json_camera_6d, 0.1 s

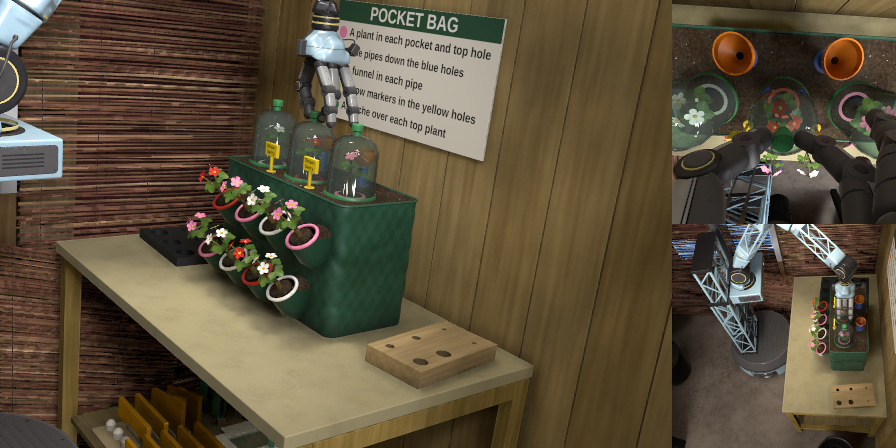R -43 -250 1785, -11 96 27, 61 28 -74, 23, tips 0 -25 176, 30 96 176, 0 21 178, -30 94 176. Camera 682, 11 -96 -27
{"arm": {"position": [-0.043, -0.250, 1.785], "rotation": [0.787, -0.083, 0.611, 0.607, 0.279, -0.744], "gripper": 0.023, "thumb": [0.000, -0.025, 0.176], "index": [0.030, 0.096, 0.176], "middle": [0.000, 0.021, 0.178], "ring": [-0.030, 0.094, 0.176]}}

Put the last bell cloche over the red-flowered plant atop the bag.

{"arm": {"position": [-0.043, -0.249, 1.785], "rotation": [0.787, -0.083, 0.611, 0.607, 0.280, -0.744], "gripper": 0.033, "thumb": [0.000, -0.030, 0.176], "index": [0.030, 0.110, 0.168], "middle": [0.000, 0.027, 0.178], "ring": [-0.030, 0.108, 0.169]}}
